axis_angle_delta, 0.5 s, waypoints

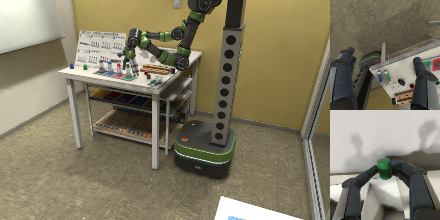R 774 -122 792, 10 0 -99, -99 6 -10, 25, tips 0 -22 145, 12 20 146, -12 21 147. L 450 470 907, 0 0 -100, 86 -51 0, 126, tips 0 75 146, 12 -74 147, -12 -74 147. Base. Camera -328 1892 1437, 31 -84 -45, -93 -36 2

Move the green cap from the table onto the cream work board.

right position: -14.1 14.5 4.3; rotation: 0.38 -0.44 -0.81 4.3; gripper: 1.1; thumb: 0.0 1.0 -0.3; index: 0.0 -0.8 -0.3; middle: 0.0 -0.7 -0.3
left position: 0.0 0.0 0.0; thumb: 0.0 0.0 0.0; index: 0.0 0.1 0.0; middle: 0.0 0.0 0.0
base: 0.0 0.0 0.0
